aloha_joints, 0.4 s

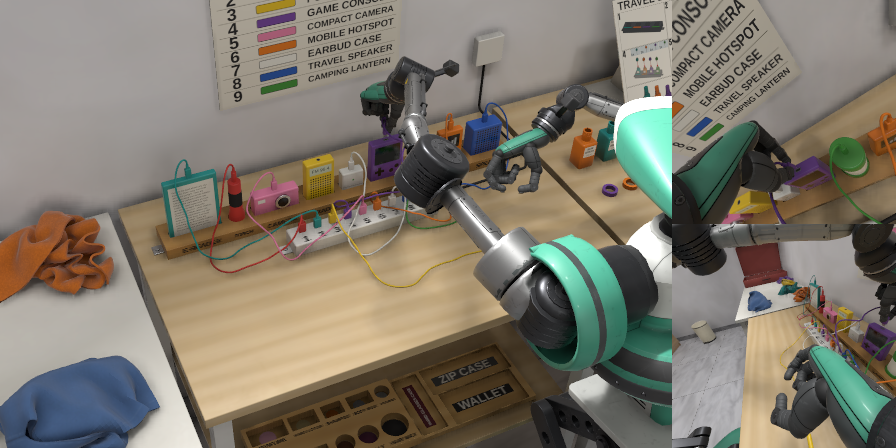R joints 80 36 -67 94 118 -66 5, 441 36 171, -61 35 -71, 50 86 -1, 11, tips 17 29 107, 17 65 108, 6 43 74, -10 40 66, -21 39 60. L joints 117 17 -120 51 93 -51 42, 753 148 160, 3 1 -100, -100 -7 -3, 0, tips 14 -38 125, 16 -55 126, 6 -45 63, -10 -43 56, -22 -41 51. Torso joints 201. Base. Camera -655 897 1324, 67 -30 -67, -41 -91 1
[2.043, 0.295, -2.093, 0.884, 1.624, -0.886, 0.738, 0.00, 0.014, -0.038, 0.125, 0.016, -0.055, 0.126, 0.006, -0.045, 0.063, -0.010, -0.043, 0.056, -0.022, -0.041, 0.051, 1.401, 0.628, -1.166, 1.647, 2.056, -1.155, 0.083, 0.11, 0.017, 0.029, 0.107, 0.017, 0.065, 0.108, 0.006, 0.043, 0.074, -0.010, 0.040, 0.066, -0.021, 0.039, 0.060, 0.201, 0.000, 0.000, 0.000]

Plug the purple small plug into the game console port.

[2.054, 0.288, -2.133, 0.889, 1.654, -0.863, 0.748, 0.00, 0.016, -0.051, 0.121, 0.018, -0.041, 0.121, 0.006, -0.045, 0.063, -0.010, -0.042, 0.056, -0.021, -0.041, 0.052, 1.400, 0.628, -1.166, 1.646, 2.056, -1.155, 0.082, 0.11, 0.017, 0.028, 0.107, 0.017, 0.065, 0.108, 0.006, 0.044, 0.074, -0.010, 0.040, 0.066, -0.022, 0.039, 0.059, 0.201, 0.000, 0.000, 0.000]
